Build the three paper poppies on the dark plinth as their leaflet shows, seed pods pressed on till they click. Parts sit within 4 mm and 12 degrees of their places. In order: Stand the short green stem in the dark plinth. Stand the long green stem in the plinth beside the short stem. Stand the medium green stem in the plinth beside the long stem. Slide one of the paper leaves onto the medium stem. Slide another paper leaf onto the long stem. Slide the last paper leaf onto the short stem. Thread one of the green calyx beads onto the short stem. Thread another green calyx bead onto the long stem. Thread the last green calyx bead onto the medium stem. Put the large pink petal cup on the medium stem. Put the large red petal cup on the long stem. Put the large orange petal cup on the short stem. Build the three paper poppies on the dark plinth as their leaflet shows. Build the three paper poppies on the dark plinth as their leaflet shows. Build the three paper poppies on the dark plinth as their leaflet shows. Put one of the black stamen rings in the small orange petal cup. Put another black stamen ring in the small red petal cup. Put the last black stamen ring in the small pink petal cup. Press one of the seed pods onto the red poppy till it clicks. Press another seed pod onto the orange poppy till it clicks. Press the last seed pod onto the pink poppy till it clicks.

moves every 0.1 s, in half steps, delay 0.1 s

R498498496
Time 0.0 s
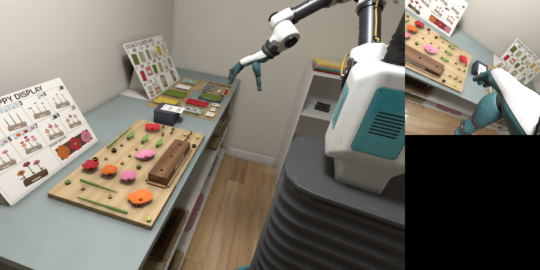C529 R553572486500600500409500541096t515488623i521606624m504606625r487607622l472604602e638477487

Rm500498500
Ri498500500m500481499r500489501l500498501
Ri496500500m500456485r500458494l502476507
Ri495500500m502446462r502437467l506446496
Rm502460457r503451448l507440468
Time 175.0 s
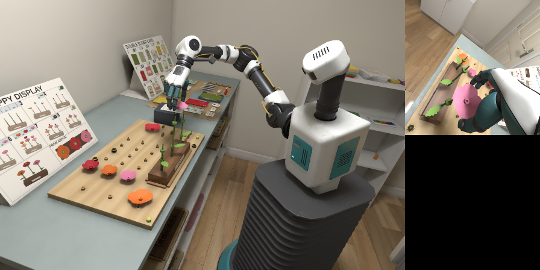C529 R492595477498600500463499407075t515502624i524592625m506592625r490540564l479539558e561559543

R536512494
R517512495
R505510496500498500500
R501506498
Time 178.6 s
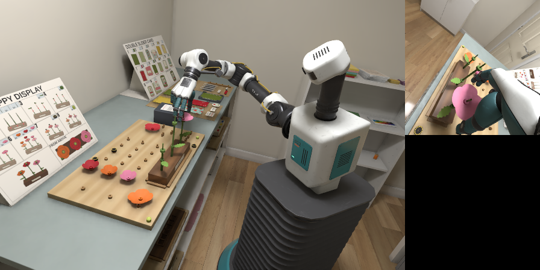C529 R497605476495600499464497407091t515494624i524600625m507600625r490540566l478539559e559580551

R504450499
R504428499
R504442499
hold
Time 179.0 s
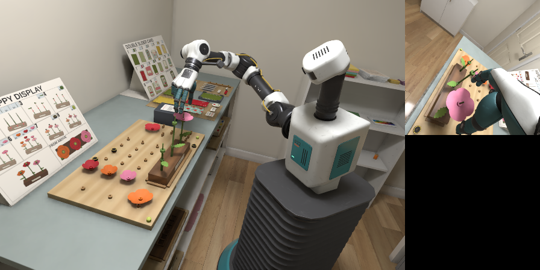C529 R497595476495600499464497407091t515494624i524600625m507600625r490540566l478539559e562569549

hold
hold
hold
hold
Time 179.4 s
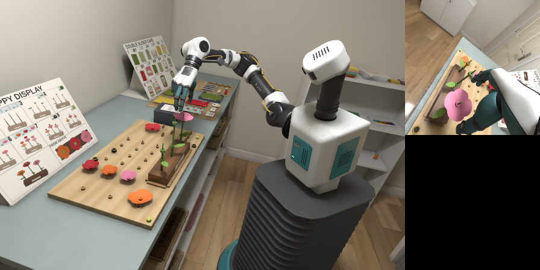C529 R497594476495600499464497407091t515494624i524600625m507600625r490540566l478539559e563567548

R483502515501502498500t500501500i500498500m500499500
R460514534505504495500
R437530555506506490500i500499500
R426542571506506490500
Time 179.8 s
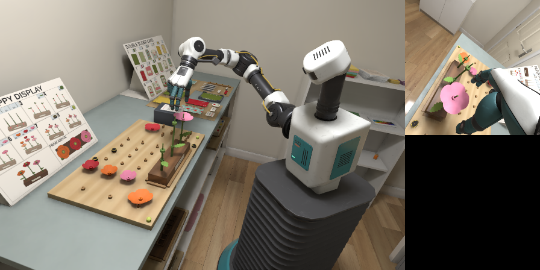C529 R491596481498600501462500408088t515495624i524598625m507599625r490540566l478539559e562566547

R425554581504506491500
R432562582502506493500
R440570581499508496500
R444576582498510501500
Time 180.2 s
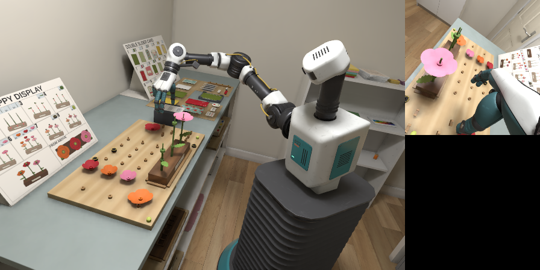C529 R476609498505600502458504409088t515495624i524598625m507599625r490540566l478539559e555568544

R446582580499510504500
R448584575500510506500
R456584564500512506500
R465582551500512506500
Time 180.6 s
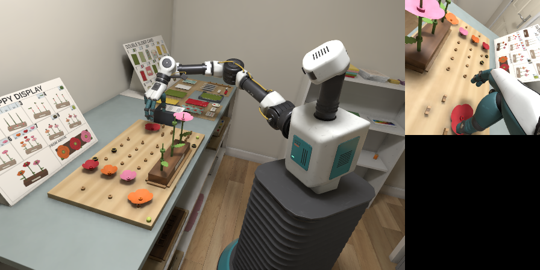C529 R464627514503600500451501413088t515495624i524598625m507599625r490540566l478539559e550575544

R476570534502510506500
R488550518
R499524504
hold
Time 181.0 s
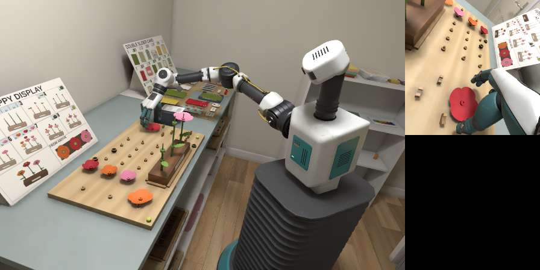C529 R459641521501600500446500416088t515495624i524598625m507599625r490540566l478539559e547580543

hold
hold
R504496499
R504498499
R503510497500502500500
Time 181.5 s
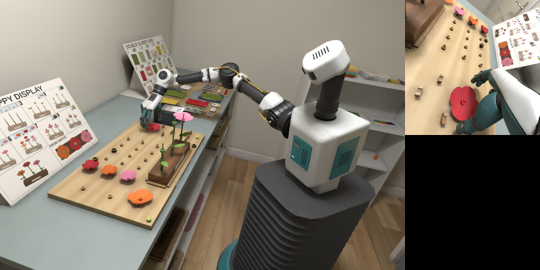C529 R459641521500600500446500416088t515495624i524598625m507599625r490540566l478539559e547581543

R505522496
R506524498500502500500
R506516498
hold
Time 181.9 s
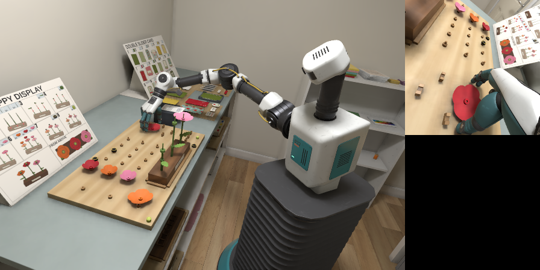C529 R459645520501600500445500416088t515495624i524598625m507599625r490540566l478539559e546582543

R504498499
hold
hold
hold
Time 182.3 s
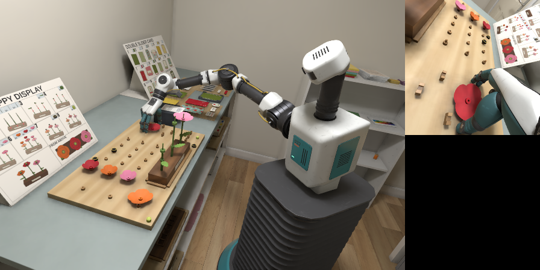C529 R459647520501600500445500416088t515495624i524598625m507599625r490540566l478539559e546582543

hold
R506494500
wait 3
Rt500505500i500495500m500495500
hold
Rt500505500i500495500m500495500
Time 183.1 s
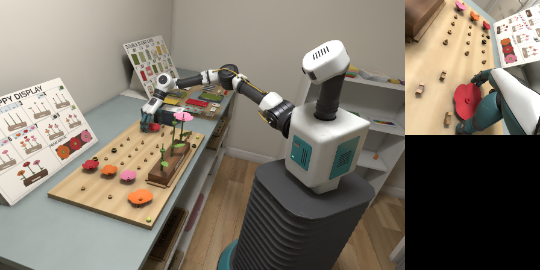C529 R459646521501600500445500416086t515496624i524597625m507598625r490540566l478539559e547582543

Rt500503500i500499500m500499500
Rt500504500i500498500m500498500r500500498l501500499
Rt500501500i500499500r500500501l501500501
Rr500500501
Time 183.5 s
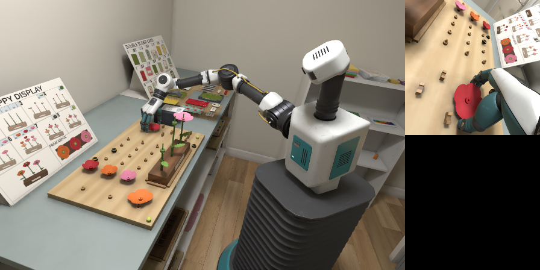C529 R459646521501600500445500416076t515502624i524593625m506593625r490540565l479539559e547582543

Rt500499500l500500501
hold
hold
hold
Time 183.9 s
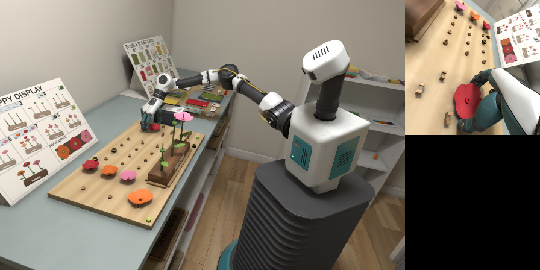C529 R459646521501600500445500416076t515501624i524592625m506592625r490540566l479539560e547582543

hold
R505470496
R508444492498498501500
R514420469496490501500
R522412444492482500500
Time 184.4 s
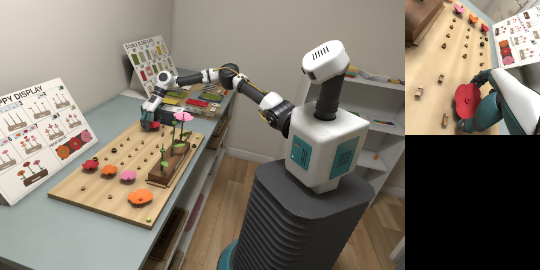C529 R459641520500600499446500416076t515501624i524592625m506592625r490540566l479539560e547581544

R526408424492478500500
R530414415491478498500
R533418410493480498500
R534420407494482500500
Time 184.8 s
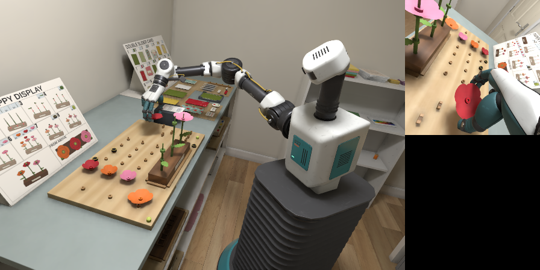C529 R463624506501600494458495409076t515501624i524592625m506592625r490540566l479539560e548573542

R534422405496484499500
R534424405498486499500
R535426403500486500500
R536428400501486502500
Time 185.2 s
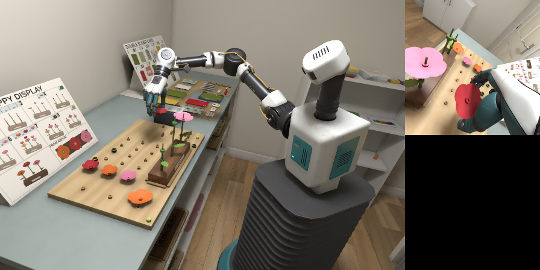C529 R470608486503600492469493405076t515501624i524592625m506592625r490540566l479539560e548561536

R537430402502488501500
R539432402504490501500
R537438409507492502500
R533444418507492502500
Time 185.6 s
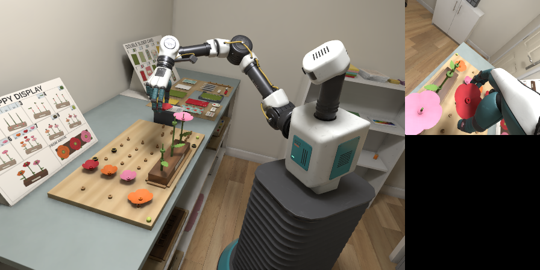C529 R477594466502600495478496403076t515501624i524592625m506592625r490540566l479539560e550546525

R525460441505494503500
R516480467503496503500
R509492487
hold
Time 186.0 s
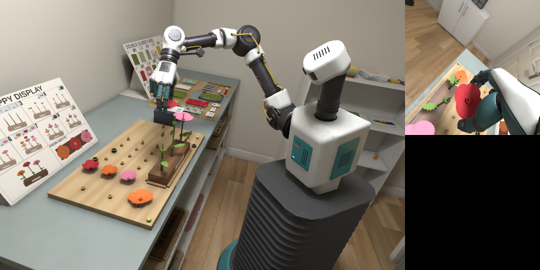C529 R482586453500600500482500402076t515501624i524592625m506592625r490540566l479539560e552536515

hold
hold
hold
R518504499502498506500
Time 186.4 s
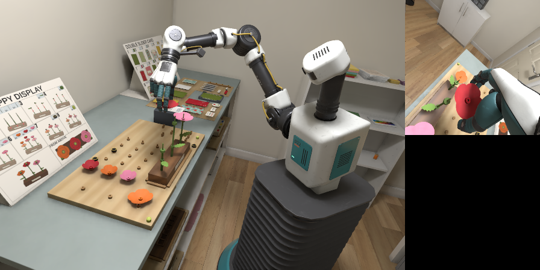C529 R482586453500600500482500402076t515501624i524592625m506592625r490540566l479539560e553536515

R535514498503496512500
R545518498502494516500
R543518496502494514500
R527516499501496510500
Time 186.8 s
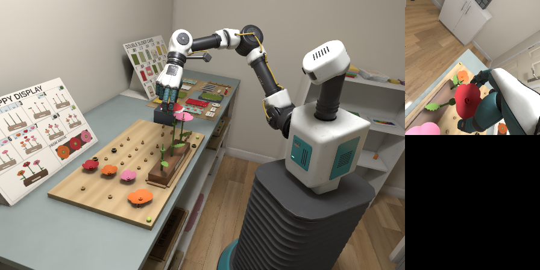C529 R487589453493600501485500401076t515501624i524592625m506592625r490540566l479539560e557537520

R510514499
R502510499
R501506498
R504504499
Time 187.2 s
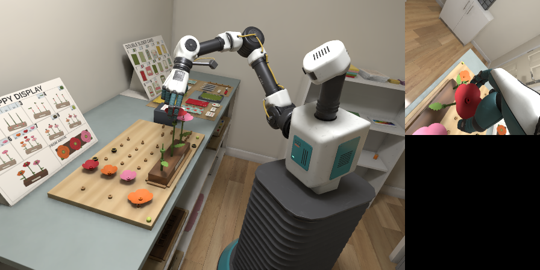C529 R490593453489599501486500401076t515501624i524592625m506592625r490540566l479539560e558538524

R504502499
hold
hold
hold
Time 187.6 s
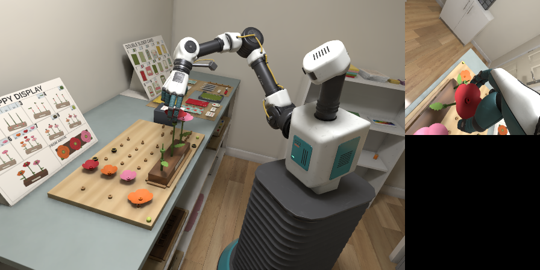C529 R490594453489599501486500401076t515501624i524592625m506592625r490540566l479539560e558539524

hold
hold
R502498499
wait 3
R503506497
R503516497
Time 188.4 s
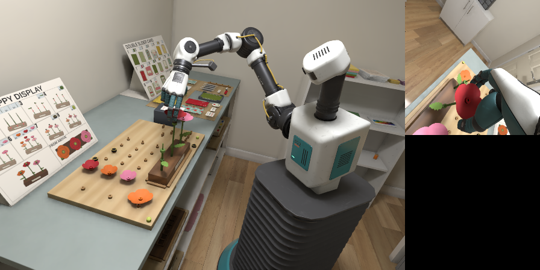C529 R490594453489599501486500401076t515501624i524592625m506592625r490540566l479539560e558539524

R502522499
R502520499
R502512499
hold
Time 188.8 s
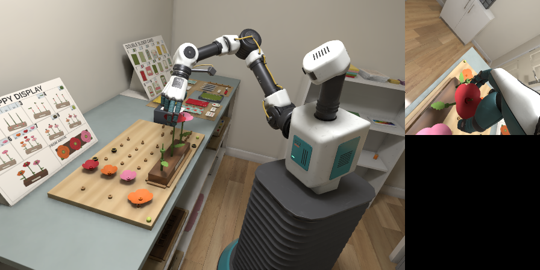C529 R490599453489599501486500401076t515501624i524592625m506592625r490540566l479539560e556541525

hold
hold
Rt500493500i500507500m500507500
Ri500508500m500508500
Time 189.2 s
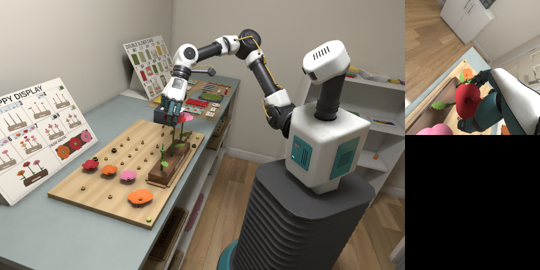C529 R490599453489599501486500401077t515501624i524592625m506592625r490540566l479539560e556541525

hold
Rt500498500
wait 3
R504496499
hold
R506490498
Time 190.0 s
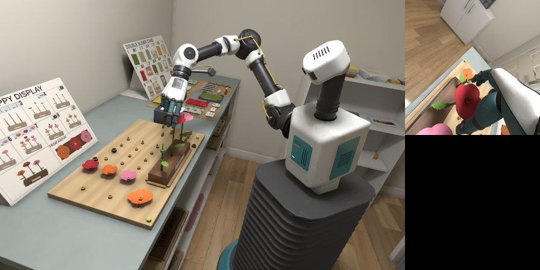C529 R490599453489599501486500401091t515494624i524600625m507600625r490540566l479539560e556541525

R504478499
R504448501
R504428501
R504446499
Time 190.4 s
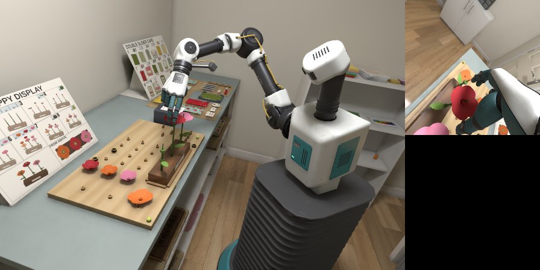C529 R490592453489599501486500401091t515494624i524600625m507600625r490540566l479539560e558539524

R503478497
hold
hold
hold
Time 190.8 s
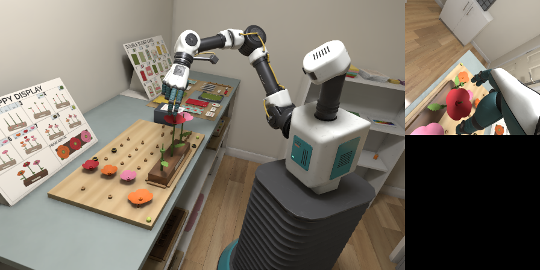C529 R490588453489599501487500401091t515494624i524600625m507600625r490540566l479539560e560537522

R504496499
B500498504
B501493514
B503487528
B505481542
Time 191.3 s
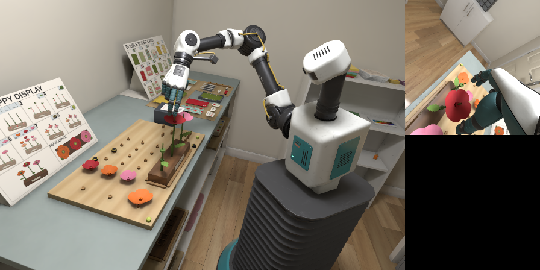C529 R490588451489599501488500401091t515494624i524600625m507600625r490540566l479539560e558537522

B506476554
B507471563
B508468569
B508467574
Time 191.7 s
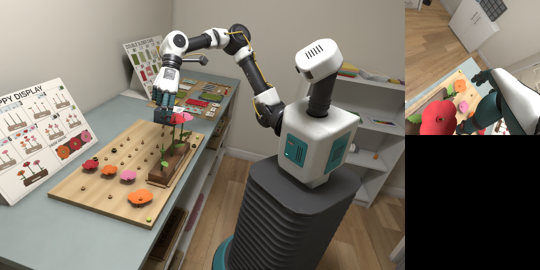C529 R483588438489599499503500400091t515494624i524600625m507600625r490540566l479539560e540537518

B508467575
B508468572
B508470566
B507473559
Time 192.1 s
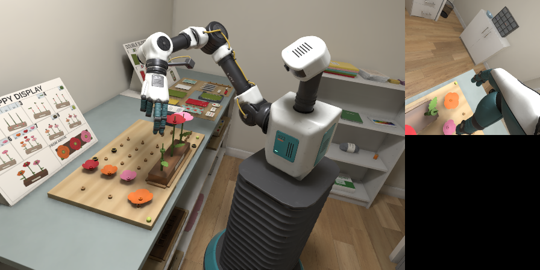C529 R478588418489599497525500403091t515494624i524600625m507600625r490540566l479539560e516537508

B505477550
B504483537
B502490523
B501496509
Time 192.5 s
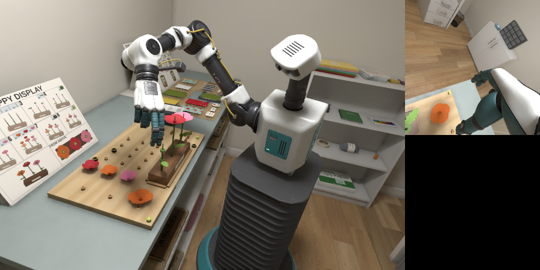C529 R477588403490599496539500408091t515494624i524600625m507600625r490540566l479539560e501536498

hold
hold
hold
R499502502500498500500t500501500i500498500m500499500
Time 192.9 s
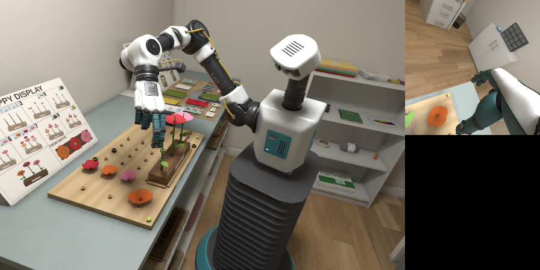C529 R478588401490599495541500409091t515494624i524600625m507600625r490540566l479539560e500536497

R496522501500484500500t500504501
R494546500500468500500t500509501i500496501m500496500r500500498l500500498
R488572499501452498500t500501500i501500500m500499500r499500500l501500500
R485588500499442498500t500497499i500501500r500500501l500500501
